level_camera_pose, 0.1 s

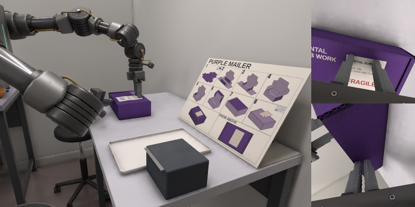R -217 268 894, 42 26 87, -32 94 -13, 7. L -85 244 948, 5 100 2, 38 0 -93, 36. Base. Camera 330, 0 29 96, 100 0 0
R446567473542526587468594487007 L479561487505600502538500407036 B500500500

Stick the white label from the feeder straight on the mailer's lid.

R446568474543526587468594487008 L478562487505600502537500407036
